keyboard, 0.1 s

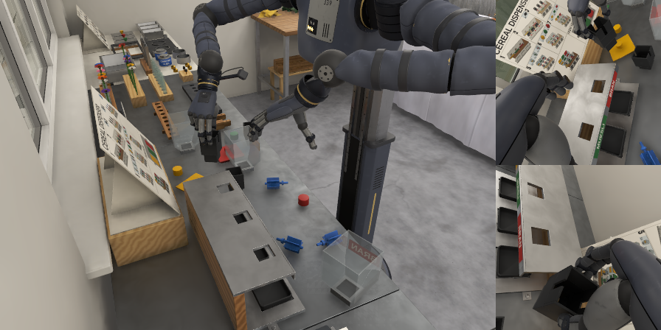R -141 567 1001, -3 100 -6, -19 -6 -98, 47, tips 15 14 124, 23 76 125, 6 76 125, -10 42 57, -21 42 51. L 65 465 785, 0 100 0, 89 0 -45, 96, tips 15 24 117, 21 -117 117, 4 -118 119, -12 -118 115, -28 -115 94. Base. Camera 819, -3 56 83, 100 5 0

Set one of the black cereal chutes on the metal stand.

R> d9 r8 s24 q6 j1 x15
